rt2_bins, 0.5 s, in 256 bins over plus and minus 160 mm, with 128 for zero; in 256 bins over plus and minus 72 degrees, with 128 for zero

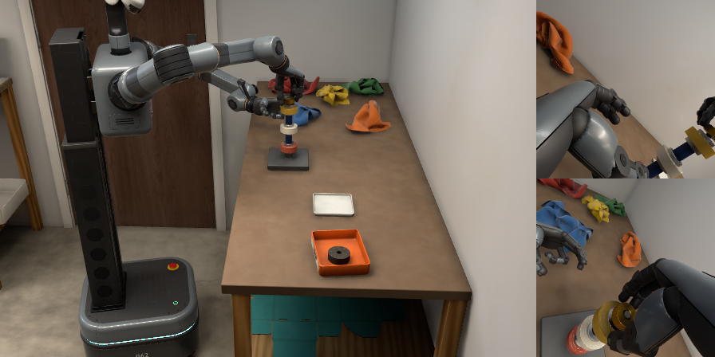R 578 -165 236, 1 -1 -100, 82 58 0, 41, tips 17 18 124, 26 75 125, 6 76 125, -13 41 67. L 574 -12 126, 7 -100 0, -100 -7 0, 68, tips 16 -4 123, 27 -89 125, 6 -89 124, -13 -41 66. Camera 188 -1934 934, 16 86 -48, 98 -18 0

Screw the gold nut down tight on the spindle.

0 129 127 129 127 128 219 148 128 128 128 128 128 128 128 128 128 128 128 128 128 128 128 128 128 128 76 128 128 128 128 128 128 128 128 128 128 128 128
